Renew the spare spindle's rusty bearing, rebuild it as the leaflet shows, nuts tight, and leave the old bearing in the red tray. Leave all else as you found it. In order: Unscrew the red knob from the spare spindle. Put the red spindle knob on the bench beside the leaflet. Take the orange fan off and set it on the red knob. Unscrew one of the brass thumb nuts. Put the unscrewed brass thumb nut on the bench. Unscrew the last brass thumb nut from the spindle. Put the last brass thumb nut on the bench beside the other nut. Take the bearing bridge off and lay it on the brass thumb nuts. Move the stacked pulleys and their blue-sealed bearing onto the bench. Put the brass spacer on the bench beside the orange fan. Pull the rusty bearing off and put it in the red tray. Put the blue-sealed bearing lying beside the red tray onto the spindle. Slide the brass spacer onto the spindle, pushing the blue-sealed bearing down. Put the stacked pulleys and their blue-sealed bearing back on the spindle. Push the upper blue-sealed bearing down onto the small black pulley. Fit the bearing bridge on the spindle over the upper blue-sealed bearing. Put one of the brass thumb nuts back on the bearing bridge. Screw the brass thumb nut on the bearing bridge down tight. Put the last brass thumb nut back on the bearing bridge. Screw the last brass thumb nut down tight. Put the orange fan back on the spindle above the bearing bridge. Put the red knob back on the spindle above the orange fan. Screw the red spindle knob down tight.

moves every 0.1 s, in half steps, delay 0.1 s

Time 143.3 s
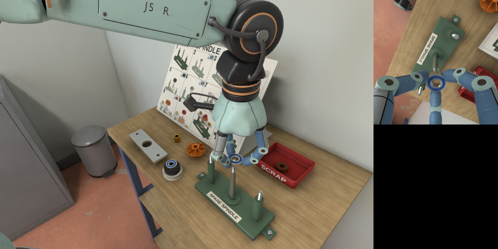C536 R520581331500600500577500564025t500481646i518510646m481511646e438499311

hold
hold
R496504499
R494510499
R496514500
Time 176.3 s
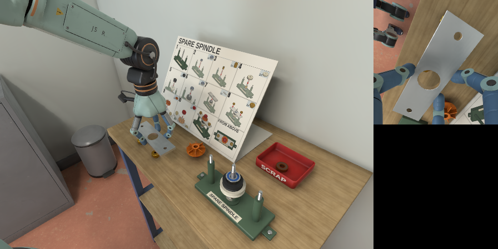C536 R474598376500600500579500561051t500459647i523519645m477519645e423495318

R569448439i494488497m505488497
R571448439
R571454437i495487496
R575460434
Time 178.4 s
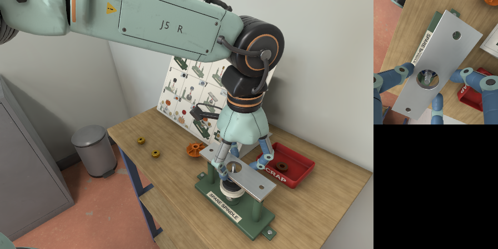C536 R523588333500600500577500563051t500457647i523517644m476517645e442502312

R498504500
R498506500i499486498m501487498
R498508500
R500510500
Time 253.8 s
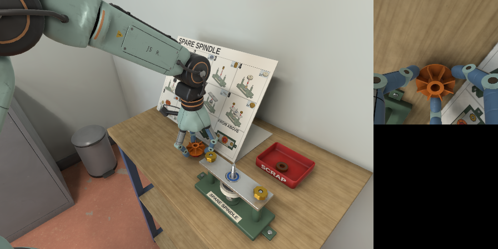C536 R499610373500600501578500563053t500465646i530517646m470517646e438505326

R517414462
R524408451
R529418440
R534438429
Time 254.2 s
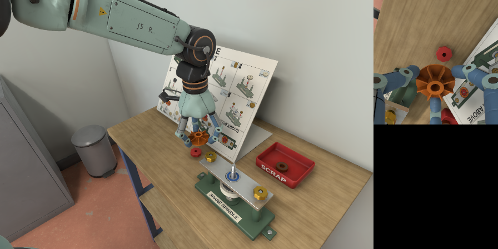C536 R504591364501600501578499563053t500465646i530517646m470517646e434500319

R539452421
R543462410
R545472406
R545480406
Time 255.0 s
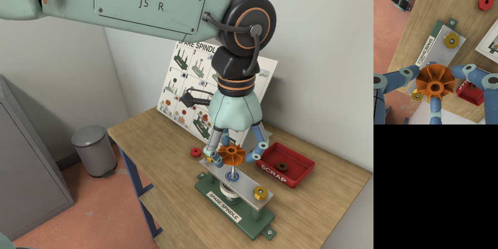C536 R519581331500600501578499563053t500465646i530517646m470517646e437499310

hold
R500500500
hold
R500502502
R502506502
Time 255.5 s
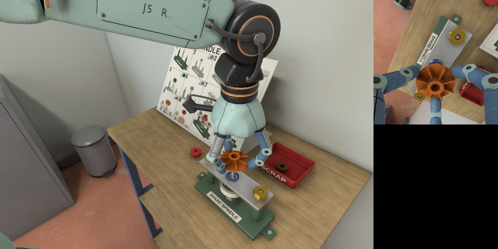C536 R520582330500600500578500563053t500465646i530517646m470517646e438499311

R502510502
R500512502
R500514502
R500516500
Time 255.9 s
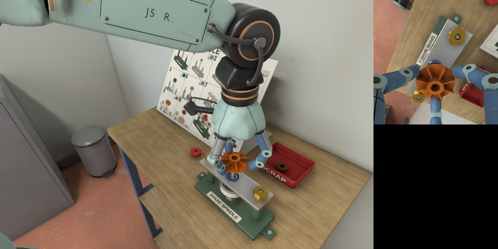C536 R520584331500600500578500563053t500465646i530517646m470517646e438500311

R500516500500504500500
R500514500500510500500
R500514500500520500500
R500512498500530500500
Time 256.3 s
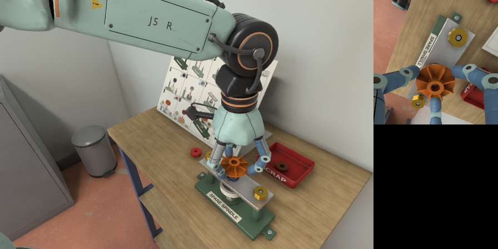C536 R520587331500600500581500559053t500465646i530517646m470517646e439500311

R500508498500536500500
R500508500500538500500
R500510500500538500500
R500510500500536500500
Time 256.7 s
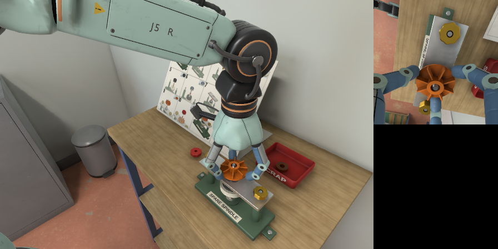C536 R520589331500600500594500535053t500465646i530517646m470517646e440500311

R500510500500536500500m504496499
R500512500500536500500
R500512500498532500500
R500508500498526500500
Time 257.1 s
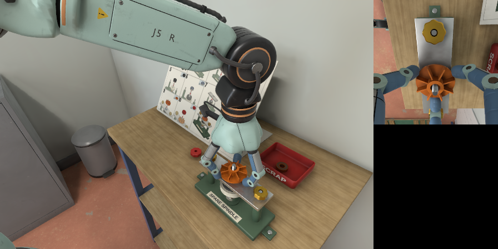C536 R520592331500600500600500509053t500465646i530517646m470517646e440501311

R500504500500516500500
hold
hold
Rt500503499i497498499m503497499
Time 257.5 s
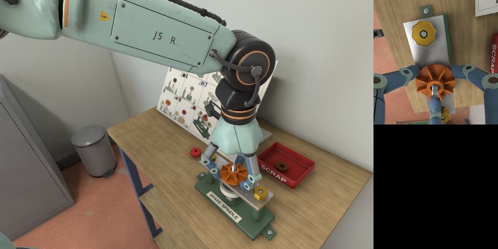C536 R520592331500600500600500499053t500465646i530517646m470517646e440501311

Rt500501500i499500500m501499500
Rt500499500i501501500m499501500
Rt500497500i503502500m497502500
Rt500495500i504503500m495503500
Rt500491500i508505500m490505500
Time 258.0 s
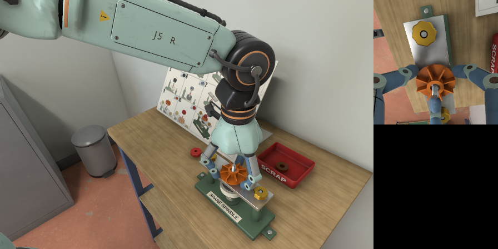C536 R520592331500600500600500499058t500462647i533518646m469518646e440501311

R500502500t500493500i506504500m489506501
Rm490506501
Rm492505501
Rm493504501
R502498498
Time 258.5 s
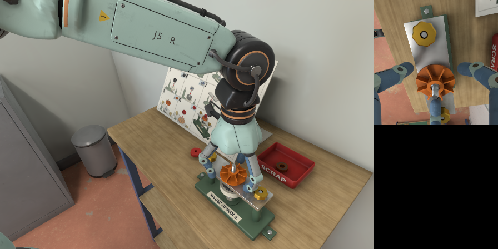C536 R520592331500600500600500499073t500455647i538522646m461522646e440501312

R502478498m494504501
R502456500
R498442502500490500500m500501500
R495444509500474500500m504498500
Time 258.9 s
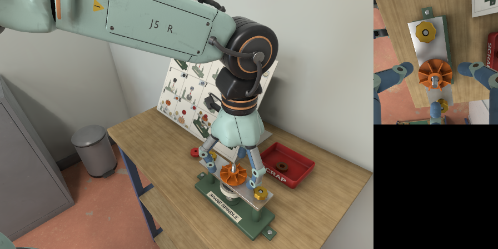C536 R520584331500600500600500502077t500455647i538522646m456526647e438500311

R488462530500444502500m505497500
R476488549500418502500
R470506564502406500500
R465514573502400500500
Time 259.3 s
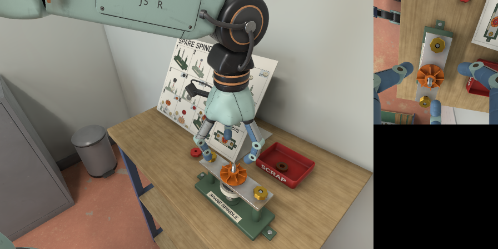C536 R515580340500600500584500554074t500455647i538522646m460523647e435498313

R463520575500402500500
R463524575502402500500
R465530573502402502500
R466536569500404502500
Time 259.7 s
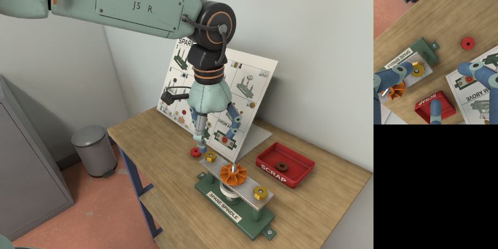C536 R507585356500600500526500596074t500455647i538522646m461523647e434499317

R469548562502402500500
R474560552502402500500
R479568541502404502500
R483572538502404502500
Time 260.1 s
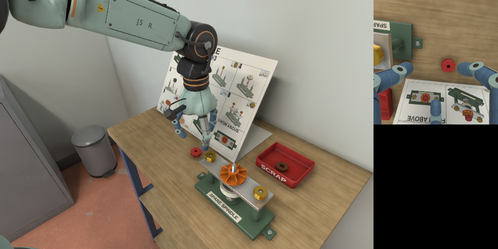C536 R502598368500600500455500589074t500455647i538522646m461523647e436502323

R484564532502416500500
R489546524502436500500
R493524511500466500500
R498508502500488500500
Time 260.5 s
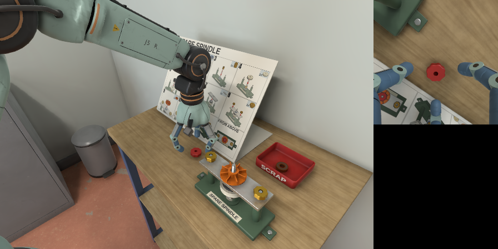C536 R499608373500600500419500559074t500455647i538522646m461523647e439505327

hold
hold
R502516500
R502534500502502498500
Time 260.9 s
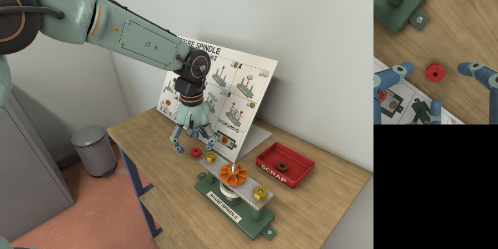C536 R499609373500600500418500558074t500455647i538522646m461523647e439505327

R502534500
R500522500500500500500
R500512500
hold
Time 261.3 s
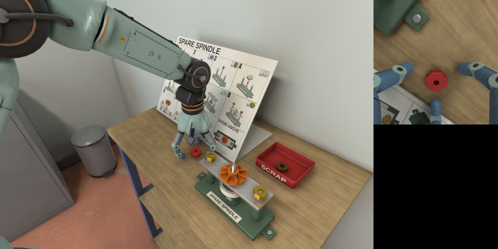C536 R499615373500600500418500558074t500455647i538522646m461523647e441507328

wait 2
Rt500512500i490494501m511494500
hold
Rt500512500i490494500m511494499
Rt500512500i489494500m511493500
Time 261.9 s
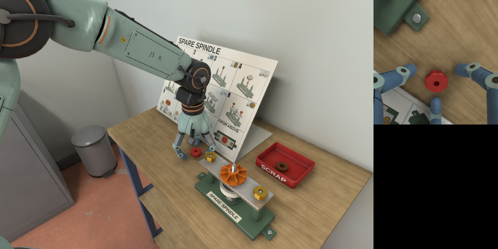C536 R500615373500600500418500558055t500465647i531518647m469518647e441507328

Rt500512500i489494500m511493500
Rt500512500i489494500m511494500
Rt500511500i489494500m511494500
Rt500504498i495497497m506497497
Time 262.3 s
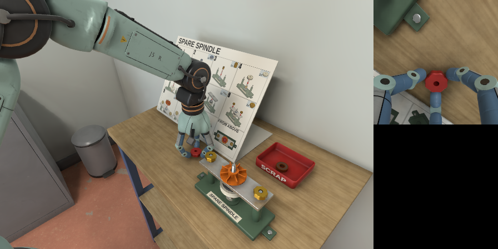C536 R500615373500600500418500558031t500477647i521512647m479512648e441507328

Rt500508495i488493493m512493493
Rt500513492i482489488m519489488
R500496500i483490490m518490490
R500484500i483491492m517490491
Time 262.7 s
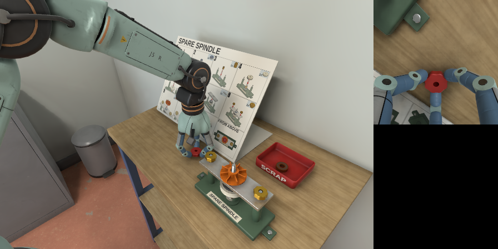C536 R500615373500600500418500558028t500478646i519511646m480511646e441507328

R501464496500496500500i484492492
R505440489500490500500
R509424477500482500500
R516414464500478500500
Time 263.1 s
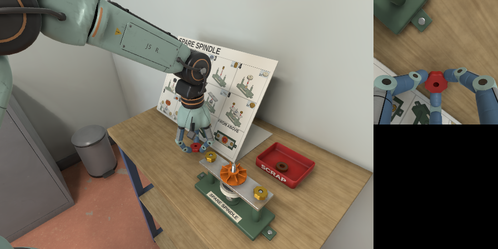C536 R500605372500600500415500553028t500479646i519511646m480511646e437503324

R523418455500476500500
R526422448500474500500
R529436438500474500500
R533450427500476500500
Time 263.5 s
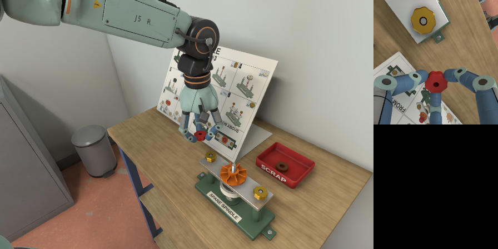C536 R505588361501600501407500537028t500479646i519511646m480511646e433499318

R538464419498476500500
R540472414498474500500
R540478413500474500500
R538484417500476500500t500512495i483493492
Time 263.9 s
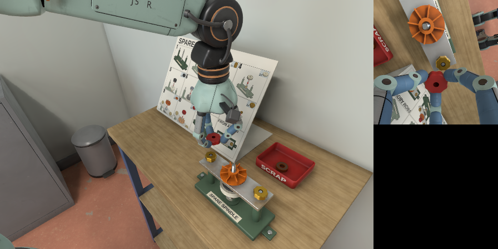C536 R513580343500600501402500518028t500479646i519511646m480511646e434498312

R532496434500478500500
R521512455498484500500
R511516476498490500500
R503510492
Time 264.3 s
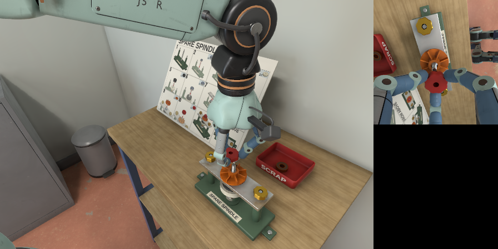C536 R519580330500600500400500504028t500479646i519511646m480511646e437499310

hold
hold
hold
R502500502
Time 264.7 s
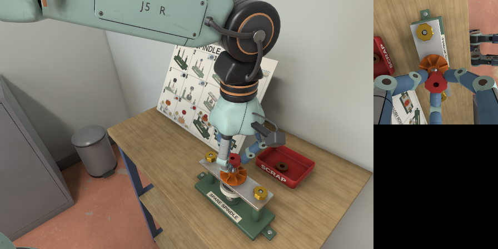C536 R519581330500600500400500503028t500479646i519511646m480511646e437499310

R504502503
R504506503
R504508501
R502510500
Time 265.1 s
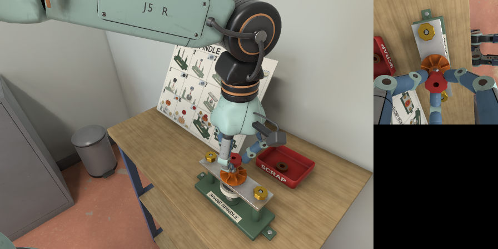C536 R520582331500600500400500503028t500479646i519511646m480511646e438499311

R500510500
R500510500
R500508500
R500508500
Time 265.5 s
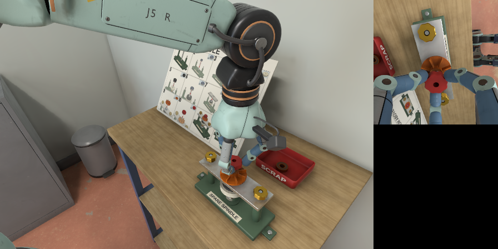C536 R520584330500600500400500503028t500479646i519511646m480511646e439500311

R500508500
R500508500
hold
hold
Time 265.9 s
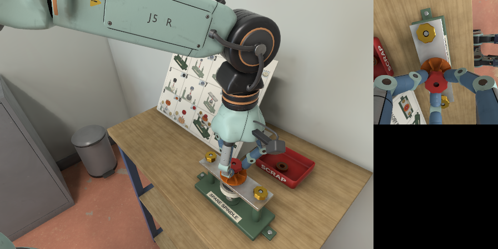C536 R520585330500600500400500503028t500479646i519511646m480511646e439500311

R500502500500522500500
R500502500500550500500
R500502500500580500500
R500502500498604500500
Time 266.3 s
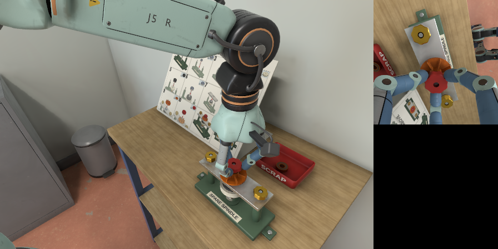C536 R520585330500600500404500527028t500479646i519511646m480511646e439500311

R500502500498616500500
R500502500498614500500
R500502500500618500500
R500502502500616500500
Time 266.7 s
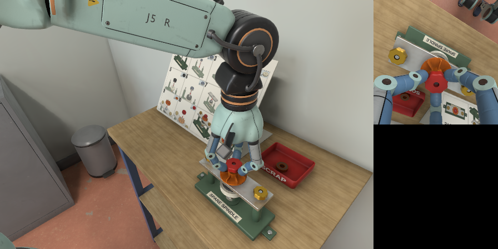C536 R520585330500600500457500590028t500479646i520511646m480512646e438500311

R500502502500614500500
R500502502498616500500
R500502500498616500500
R502502500500616500500
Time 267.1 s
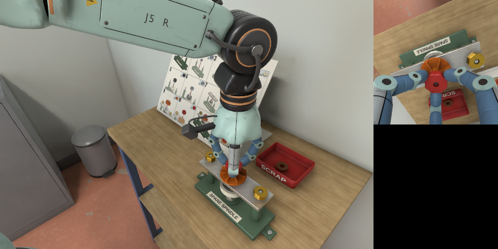C536 R520585330501600500541500591028t500478646i520511646m480511646e438499311

R502502500500614500500
R502502502500614500500
R502502502500616500500
R502502500500616500500
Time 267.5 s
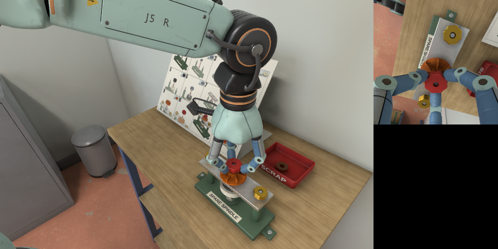C536 R520585331501600500596499529028t500478646i519511646m480511646e438500311

R502502500500616500500
R502502500500616500500
R502500500500618500500i483494492m517489490
R502500500500616500500
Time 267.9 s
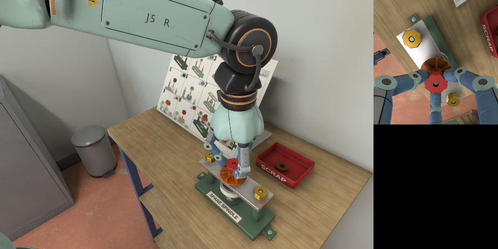C536 R520585331501600500584500446028t500478646i519511646m480511646e438500311

R502502500500616500500
R502502500498616500500
R502500500498616500500
R502500500500618500500
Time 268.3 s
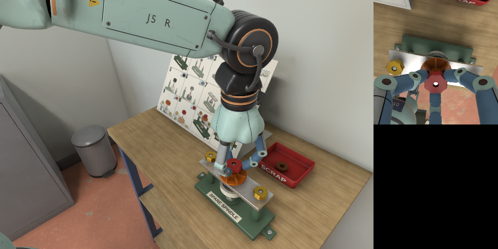C536 R520585331500600500514500401028t500478646i519511646m480511646e439500311

R500500500500614500500
R500500500498614500500
R500502500498614500500
R500500500500608500500
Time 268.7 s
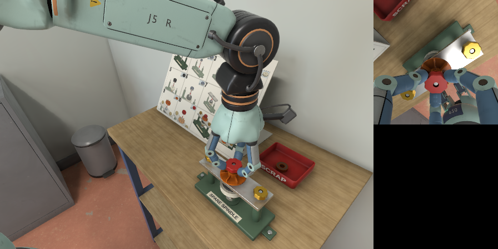C536 R520585331500600500434500425028t500479646i519511646m480511646e439500311

R500500500500568500500
hold
R500500500500504500500
hold
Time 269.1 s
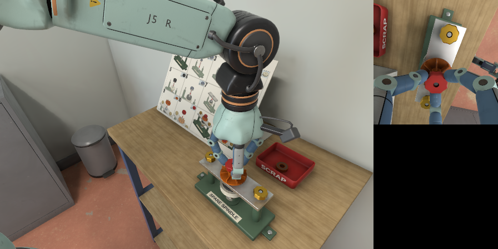C536 R520585330500600500409501458028t500479646i519511646m480511646e439500311

Rt500509496i487495495m514492494
R500500502500492500500t500503499i496498499m505497499
R500500502500478500500t500499500i501500500m499500500
R500502500500442500500t500497500i503501500m497502500
R498502500500404500500t500495500i504502500m496503500
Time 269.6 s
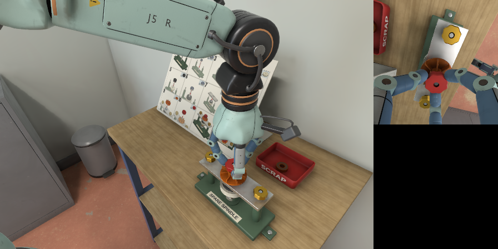C536 R520585331501600500416501446031t500477646i520512646m478512647e439500311

R498500500500384500500t500493500i506503500m496504500
R500500500500382500500i504502500
R500500500500382500500m499501500
R500500500502382500500i501500500
